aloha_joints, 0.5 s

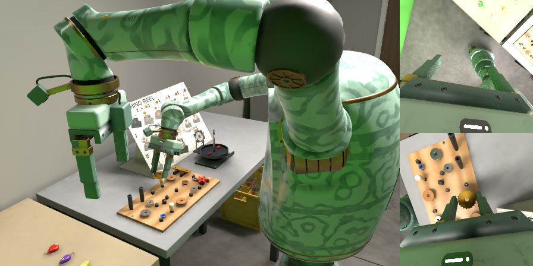R joints 66 53 -75 102 -122 71 -37, 497 -204 78, 19 37 -91, 89 -45 1, 43. L joints -3 133 18 105 164 -102 55, 391 372 400, 0 0 -100, 0 -100 0, 110. Torso joints 364. Base. Camera 148 848 670, 17 -91 -38, -98 -17 -4
[-0.052, 2.313, 0.318, 1.827, 2.862, -1.788, 0.962, 1.00, 1.150, 0.922, -1.314, 1.777, -2.131, 1.244, -0.650, 0.39, 0.364, 0.000, 0.000, 0.000]

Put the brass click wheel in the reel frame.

[-0.052, 2.313, 0.318, 1.828, 2.862, -1.788, 0.962, 1.00, 1.113, 1.283, -1.246, 1.960, -1.933, 1.231, -0.842, 0.30, 0.364, 0.000, 0.000, 0.000]
